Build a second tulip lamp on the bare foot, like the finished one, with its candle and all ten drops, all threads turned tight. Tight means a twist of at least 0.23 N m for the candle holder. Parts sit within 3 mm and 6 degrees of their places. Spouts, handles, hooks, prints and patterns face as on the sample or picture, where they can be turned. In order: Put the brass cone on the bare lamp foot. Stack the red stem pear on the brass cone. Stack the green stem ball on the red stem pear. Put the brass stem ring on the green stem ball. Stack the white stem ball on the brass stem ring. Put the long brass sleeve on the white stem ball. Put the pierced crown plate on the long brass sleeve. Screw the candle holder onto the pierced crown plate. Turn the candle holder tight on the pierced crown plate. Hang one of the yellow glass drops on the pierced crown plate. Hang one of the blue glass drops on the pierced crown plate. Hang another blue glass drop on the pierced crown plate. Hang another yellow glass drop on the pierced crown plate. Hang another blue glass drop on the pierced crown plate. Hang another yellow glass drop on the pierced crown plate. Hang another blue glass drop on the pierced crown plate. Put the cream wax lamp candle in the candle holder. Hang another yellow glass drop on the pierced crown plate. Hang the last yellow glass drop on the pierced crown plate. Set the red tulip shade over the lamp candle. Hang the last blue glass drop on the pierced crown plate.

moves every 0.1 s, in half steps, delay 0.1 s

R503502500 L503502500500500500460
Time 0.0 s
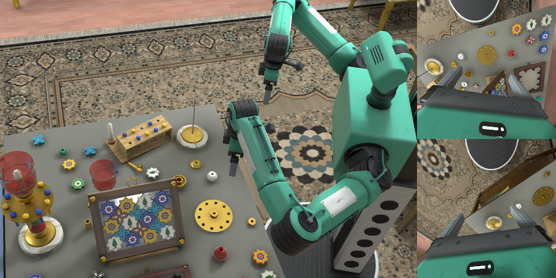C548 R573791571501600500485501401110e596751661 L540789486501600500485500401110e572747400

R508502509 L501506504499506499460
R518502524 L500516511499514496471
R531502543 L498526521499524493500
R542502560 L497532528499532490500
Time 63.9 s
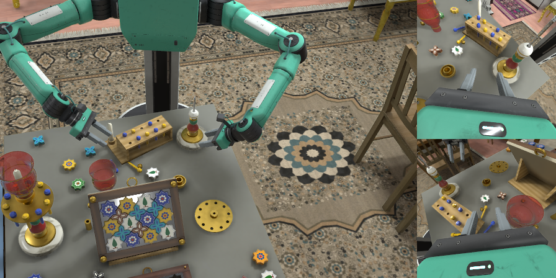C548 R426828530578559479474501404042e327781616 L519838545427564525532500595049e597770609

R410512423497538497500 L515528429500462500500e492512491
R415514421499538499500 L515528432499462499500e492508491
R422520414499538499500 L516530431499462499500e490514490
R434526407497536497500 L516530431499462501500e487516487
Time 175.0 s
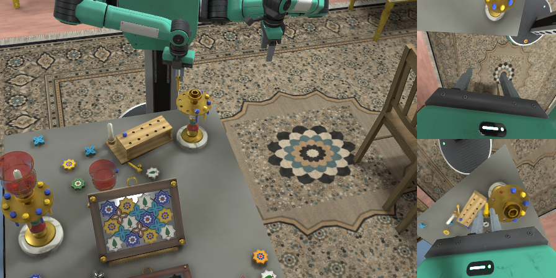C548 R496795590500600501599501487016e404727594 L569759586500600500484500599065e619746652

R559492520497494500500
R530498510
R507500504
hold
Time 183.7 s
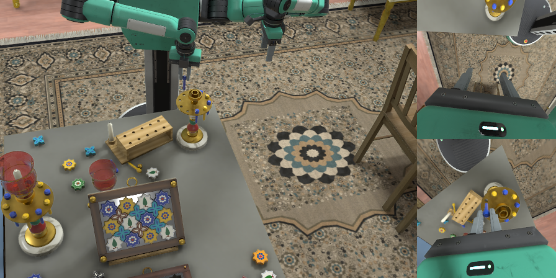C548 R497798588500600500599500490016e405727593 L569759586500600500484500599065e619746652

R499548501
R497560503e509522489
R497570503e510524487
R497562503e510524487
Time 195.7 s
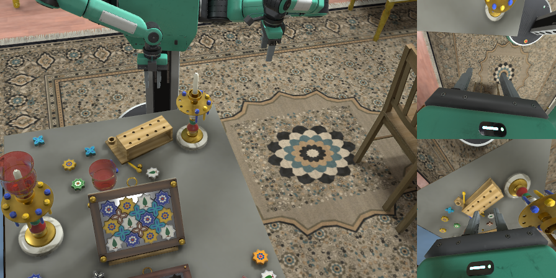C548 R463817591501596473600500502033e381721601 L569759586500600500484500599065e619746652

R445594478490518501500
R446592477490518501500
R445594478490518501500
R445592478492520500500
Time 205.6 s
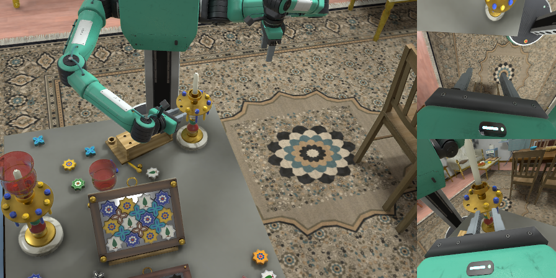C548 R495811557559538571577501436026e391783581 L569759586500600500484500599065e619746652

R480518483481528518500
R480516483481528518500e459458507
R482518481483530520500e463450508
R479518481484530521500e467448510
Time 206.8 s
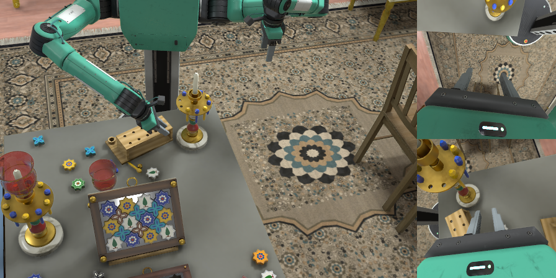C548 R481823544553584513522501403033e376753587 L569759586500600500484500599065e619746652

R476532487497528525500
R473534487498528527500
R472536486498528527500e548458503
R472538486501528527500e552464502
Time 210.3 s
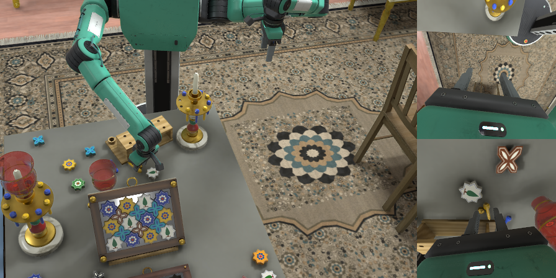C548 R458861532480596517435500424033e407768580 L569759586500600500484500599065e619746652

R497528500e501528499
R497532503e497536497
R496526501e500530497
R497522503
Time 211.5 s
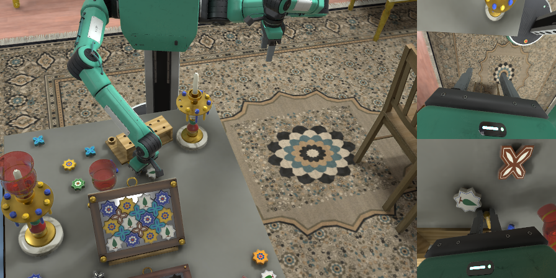C548 R458869531480596518435500424016e407776580 L569759586500600500484500599065e619746652

hold
R497490503
R499476504499500499500
R503456503496498496500
R507446504494496494500
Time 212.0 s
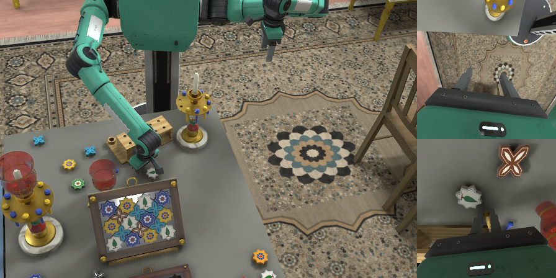C548 R458864532481597516436500423016e405772580 L569759586500600500484500599065e619746652

R504460504
hold
hold
R499502501500498500500
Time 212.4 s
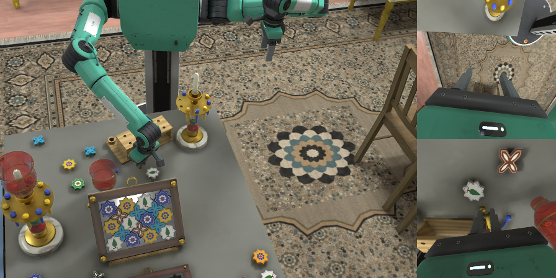C548 R459859532482597515437500422016e403769580 L569759586500600500484500599065e619746652

hold
hold
hold
hold
R513466504492492489500
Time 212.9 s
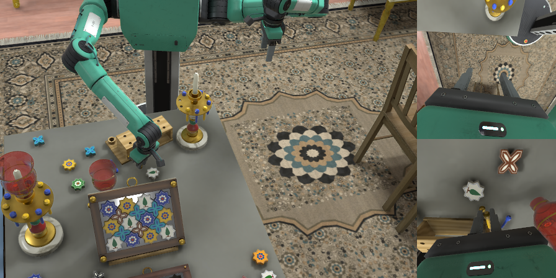C548 R459859532482597514438500422016e403768580 L569759586500600500484500599065e619746652

R527432507485482479500
R531414512482478473500
R534418514483476472500
R534422514485478470500
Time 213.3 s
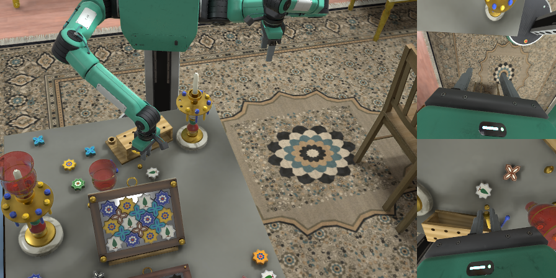C548 R467840534501600499452500412016e393757583 L569759586500600500484500599065e619746652

R535428516485480470500
R537432520486480469500e453472515
R535436524486482469500
R536440529488482467500
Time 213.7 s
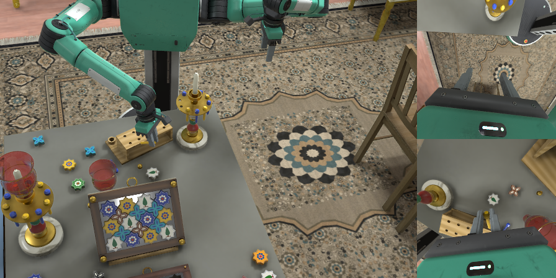C548 R474827537522597491464500407016e382751586 L569759586500600500484500599065e619746652

R536446531489484466500
R536450531490484465500
R535450533490484465500
R535450533490484465500
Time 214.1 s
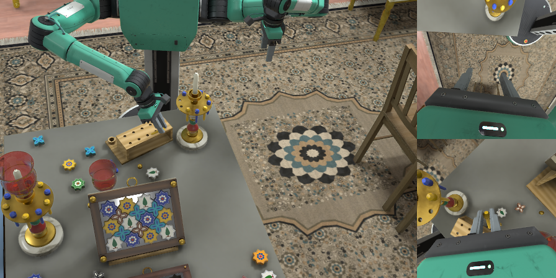C548 R482816544547588488475500403016e372753588 L569759586500600500484500599065e619746652

R535450536493484465500
R536452537495484463500
R535450536495486463500
R534450540495484463500
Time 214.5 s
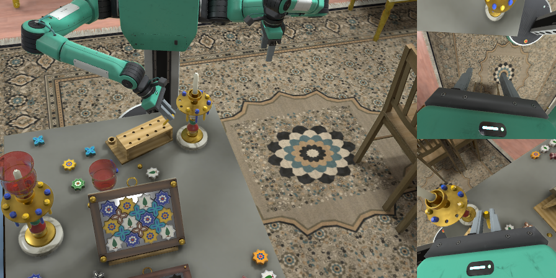C548 R491805551569572491486500401016e365759590 L569759586500600500484500599065e619746652

R529452544496482465500
R522458554499482465500e476546504
R516462565499480465500e474558505
R508470582499478467500e472570508
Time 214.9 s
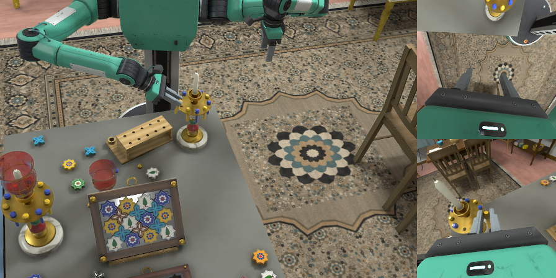C548 R496795562586551500500500400016e359770591 L569759586500600500484500599065e619746652

R496480590502476470500e474574511
R489488583503478477500
R489494566502482484500
R493500538500490492500
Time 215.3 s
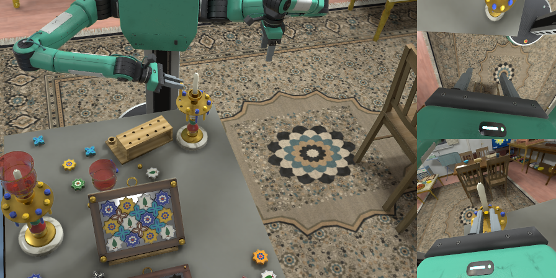C548 R495792579592536514515500401016e354783593 L569759586500600500484500599065e619746652

R497502514
R499502504
R499502504
hold
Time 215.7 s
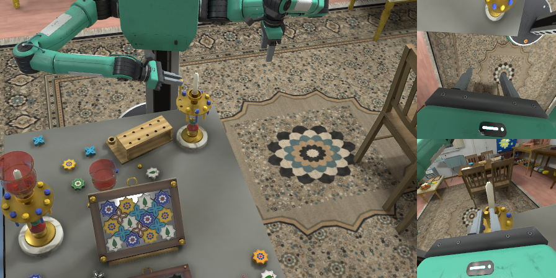C548 R495792581593534516517500401016e353784594 L569759586500600500484500599065e619746652

hold
hold
R497518500
R497536500
R496546501
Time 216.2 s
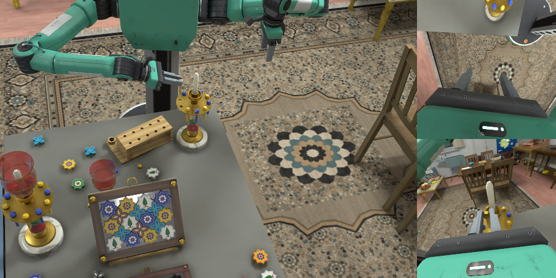C548 R495794581593535516517500401016e353787594 L569759586500600500484500599065e619746652

R497546503
R497552503497500500500
R499558501
R499560501500500500500
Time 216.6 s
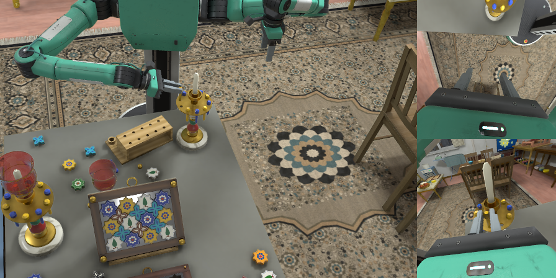C548 R495805581593535515517499401016e353793595 L569759586500600500484500599065e619746652

R499552501
R499532501
hold
R497502503
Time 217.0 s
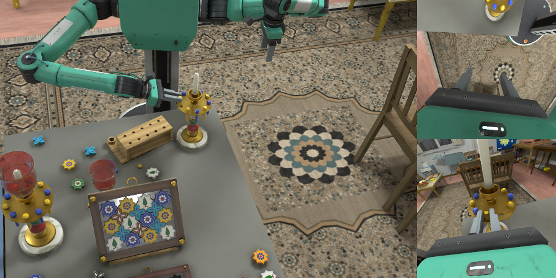C548 R495814581593534516517499401016e353798596 L569759586500600500484500599065e619746652

hold
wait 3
R499504501
R499506501500500500510
hold
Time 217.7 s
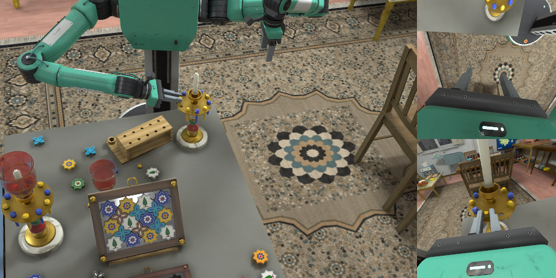C548 R495814581593534515517499401019e353798596 L569759586500600500484500599065e619746652

R500504503
hold
hold
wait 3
R489500500
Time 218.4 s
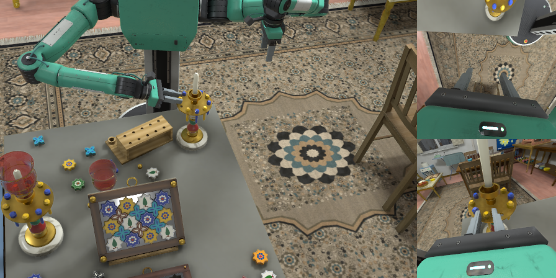C548 R495814581593534516517499401026e354798596 L569759586500600500484500599065e619746652

R479496498
R469490497
R459488495
R445492490500502500500e460492525
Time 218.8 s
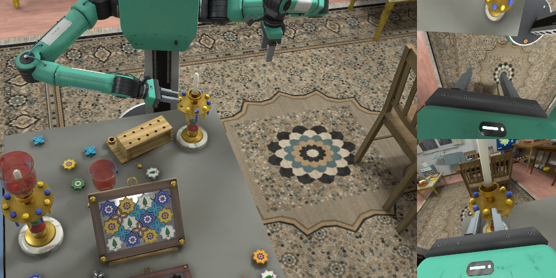C548 R489812580592535516517499401026e349798599 L569759586500600500484500599065e619746652

R431498481500506500500
R420516467500512500500
R413534454500518500540
R410544448499522501540
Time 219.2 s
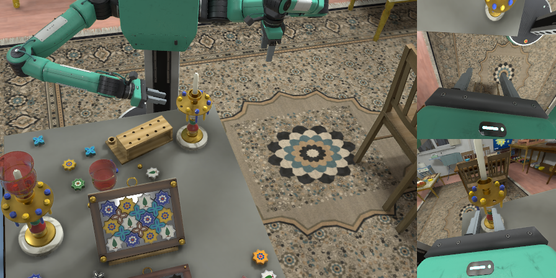C548 R475814574593535509510500401028e337800609 L569759586500600500484500599065e619746652

R411544450499522501540
R410544448500522500540
R410546448501522501531
R410546448501522501500e464500546
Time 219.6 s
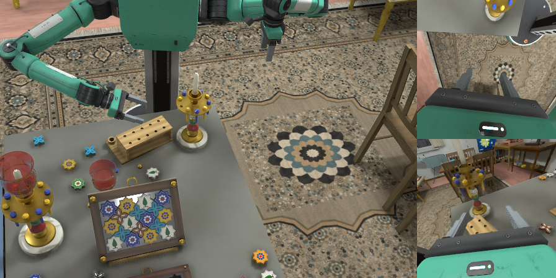C548 R456823562593535494494500400109e327803621 L569759586500600500484500599065e619746652

R411544450500522500500
R410546448500522500500
R410544448501522501500
R414542444500522503500
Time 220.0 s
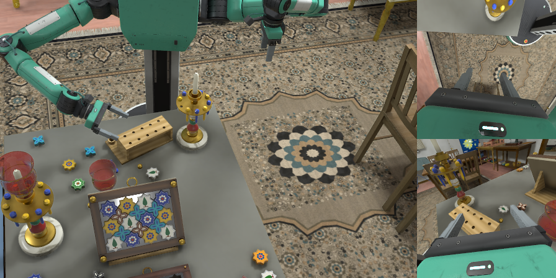C548 R437833551591536479478500402109e321804630 L569759586500600500484500599065e619746652

R419544440499524501500
R427546429500524500500
R440544419501522501500
R460540408501520501500
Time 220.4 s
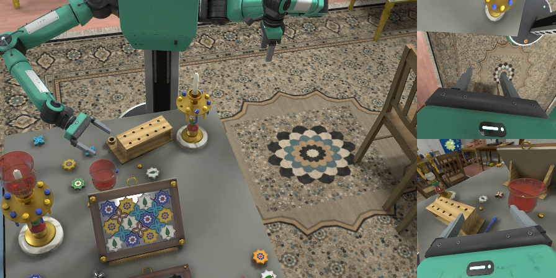C548 R420842536586537464462500408109e321808632 L569759586500600500484500599065e619746652

R476536406500518500500e534516455
R488528419500514500500
R498518441499510501500
R502508467
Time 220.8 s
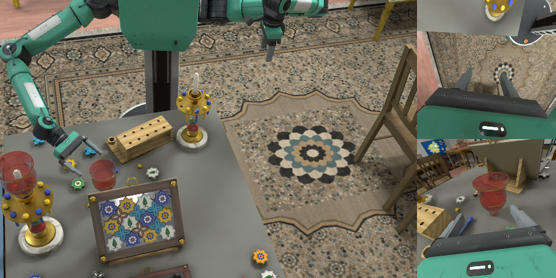C548 R415849518581537455451501413109e328812623 L569759585500600500484500599065e619746652

R499502490500502500500
hold
hold
hold
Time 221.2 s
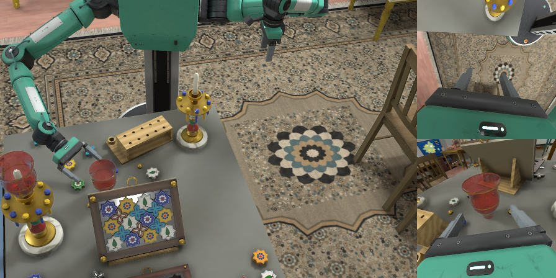C548 R416850515580538454450500413109e329812622 L569759586500600500484500599065e619746652

hold
hold
R501500501
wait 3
R514504494
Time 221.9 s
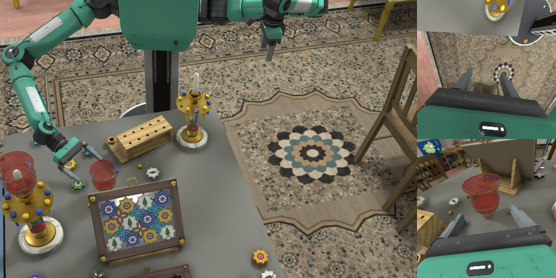C548 R416850515580538454450500413109e329812622 L569759586500600500484500599065e619746652

R531506486
R544510479
R544510476
R537508481
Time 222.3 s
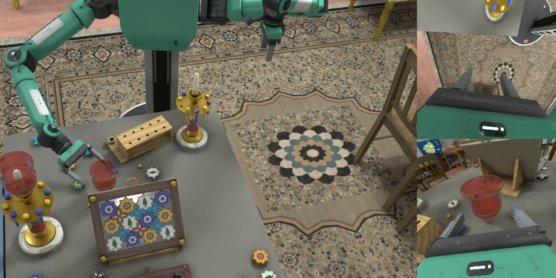C548 R424851511581538454450500413109e335814616 L569759586500600500484500599065e619746652

R527506485
R523506489
R520506489
R520506489
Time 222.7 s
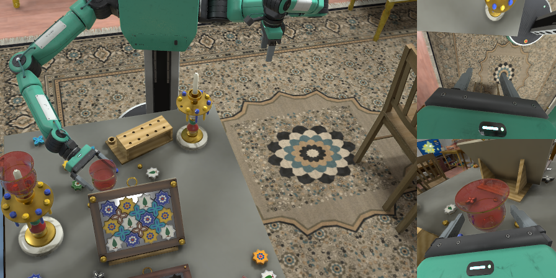C548 R429852508580538454450500413109e339815613 L569759586500600500484500599065e619746652

R517506492
R510504496
hold
hold
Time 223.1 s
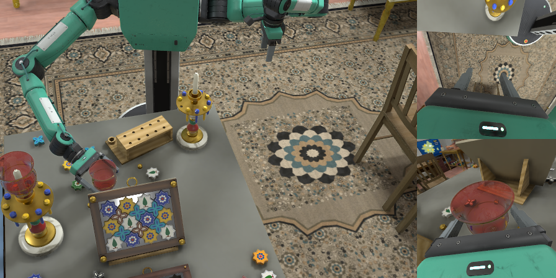C548 R433853506580538454450500413109e342815611 L569759586500600500484500599065e619746652

R497500503500502500495
hold
R499500501500500500495
hold
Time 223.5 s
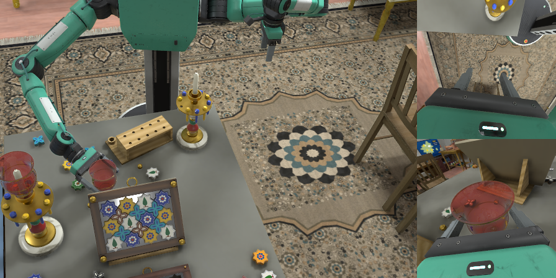C548 R433853506580538453449500414099e341815611 L569759586500600500484500599065e619746653

R499500501499500499495
hold
R499502501500500500495
hold
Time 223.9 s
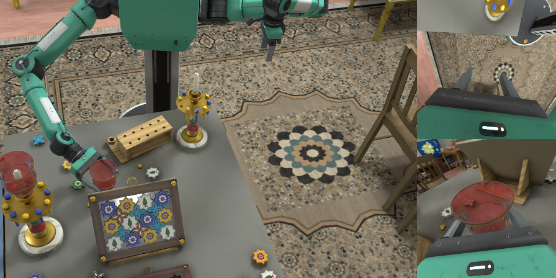C548 R433853506580537453450500414089e341815611 L569759586500600500484500599065e619746653

R499502501500500500495
hold
R499498501500500500495
R497490503
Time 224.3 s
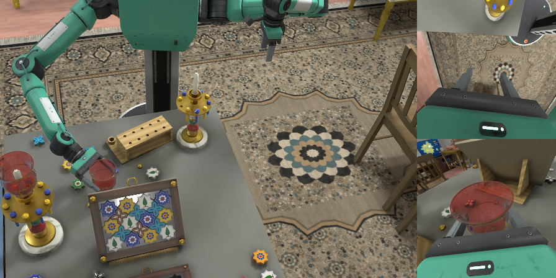C548 R433853506580538453450500414088e341815611 L569759586500600500484500599065e619746652

R500476503
R506458509500498500500
R514450514500494500500
R511464511
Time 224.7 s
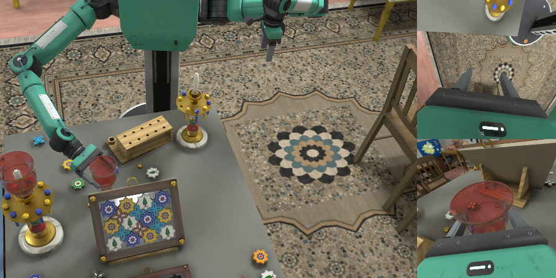C548 R434845507581538455451500413088e340810610 L569759586500600500484500599065e619746652

hold
hold
hold
R528474526500490500500
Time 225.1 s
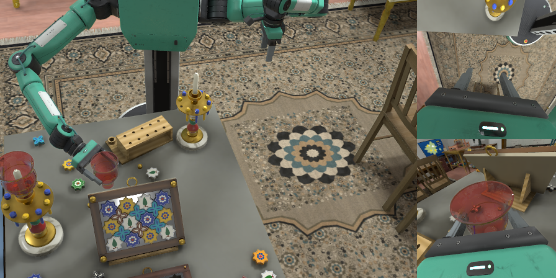C548 R435844508581538456452500412088e339809610 L569759586500600500484500599065e619746652

R557446550500480503500
R571432562500476503500e503454480
R569434562501474501500e509456477
R569436562501474501500
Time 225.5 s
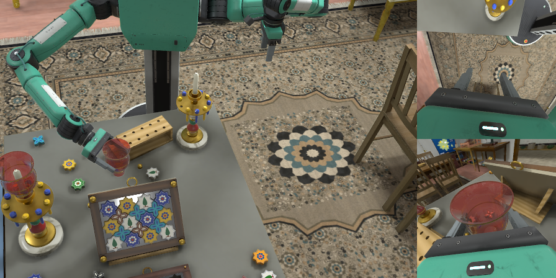C548 R449831519587539469467500406088e340801607 L569759586500600500484500599065e619746653

R567436560500476503500
R567432560500476503500
R564430563501476501500
R562428563500476500500
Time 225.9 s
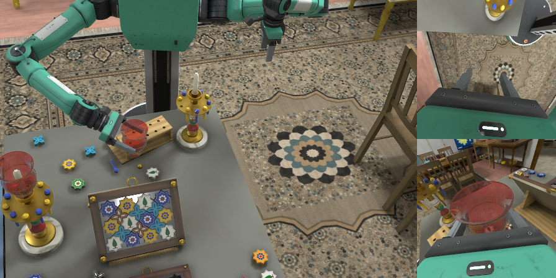C548 R463816532590541485484500401088e343794602 L569759586500600500484500599065e619746653

R557428561500478500500
R553424563500480500500
R552424564499480499500
R547422566500482497500e523456480
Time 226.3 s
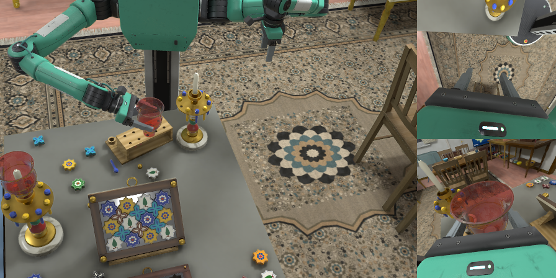C548 R476800545591541499499500400088e348787597 L569759586500600500484500599065e619746653

R542420563500482497500e526456480
R539416563500484497500
R538416564500484497500
R536416565500484497500
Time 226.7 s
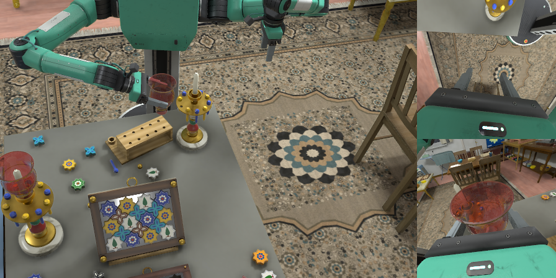C548 R485782558591540511512500401088e352778594 L569759586500600500484500599065e619746653

R533416563500486497500
R533414563500486497500
R529418561500486497500
R524434550500490497500e527462490
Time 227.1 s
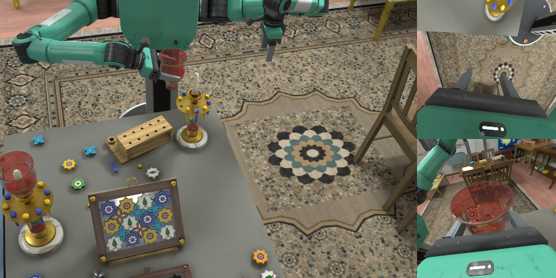C548 R493764571590539520522500402088e358769591 L569759586500600500484500599065e619746653

R517452537500492497500e521472493
R507474521e513484496
Re504494499
R497500503501500499500
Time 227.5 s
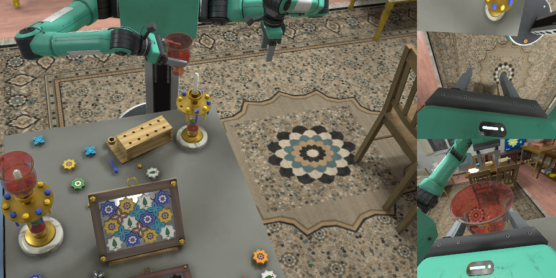C548 R495757575590538524525500403088e361765590 L569759586500600500484500599065e619746652

hold
hold
R520502509
R545502515
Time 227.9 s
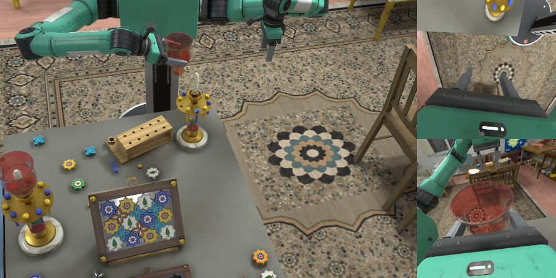C548 R497757576590537524526500403088e362765590 L569759586500600500484500599065e619746652

R568504521
R573508521
R554532518
R525560509499500501500
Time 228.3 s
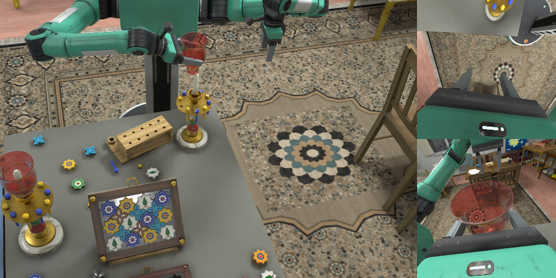C548 R512762580589538524526500403088e373763586 L569759586500600500484500599065e619746652

R508576506497500508500e510506496
R506582506496500518500
R510578507494500520500
R510572504494500520500
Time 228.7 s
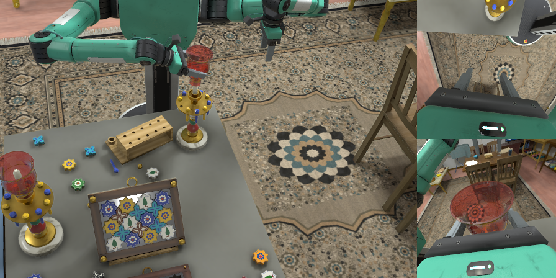C548 R514777580585547523526500403088e375764585 L569759586500600500484500599065e619746652

R503552503496500513500
R499534504497500506500
R497524503
R499520501
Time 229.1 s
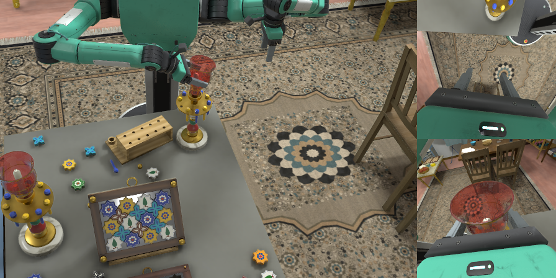C548 R514787580582553522526500403088e377764584 L569759586500600500484500599065e619746652

R500516503
R501512504501500499500
R496508501503500492500
R489504500503500486500
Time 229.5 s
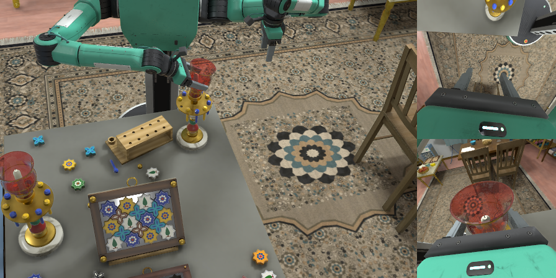C548 R515789581583551522526500403088e376767584 L569759586500600500484500599065e619746652

R486502500504500482500
R486502500506500483500
R492502500503500489500
hold
